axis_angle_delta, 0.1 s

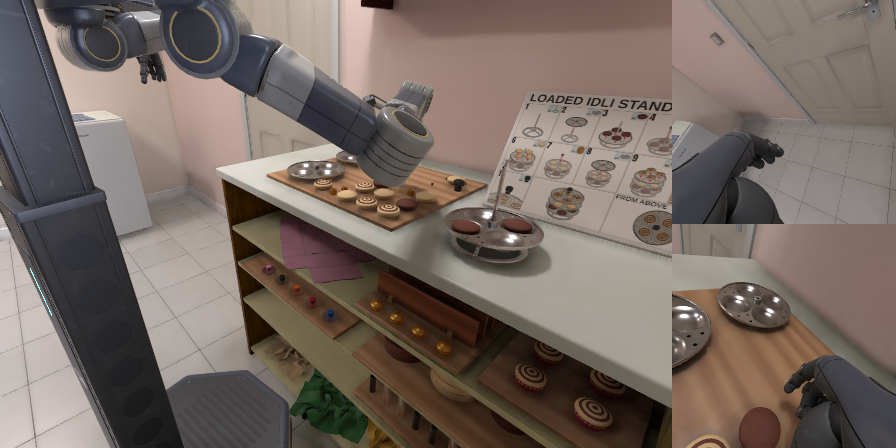R 583 -220 946, -9 24 -97, 94 34 0, 48, tips 15 3 124, 15 90 125, 7 44 74, -10 40 66, -21 39 60. L 335 504 1166, 0 0 -100, -79 -61 0, 96, tips 15 12 123, 21 -106 124, 4 -106 125, -13 -107 122, -28 -104 102. Base. Camera -237 -687 1230, 70 56 -44, 62 -78 -1

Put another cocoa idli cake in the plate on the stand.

right position: 0.1 0.0 0.0; rotation: 0.44 -0.44 -0.78 0.1; gripper: 4.6; thumb: 0.0 0.3 0.0; index: 0.0 -0.2 0.0; middle: 0.0 0.0 0.0; ring: 0.0 0.0 -0.1; little: 0.0 0.0 -0.1
left position: 0.0 0.0 0.0
base: 0.0 0.0 0.0
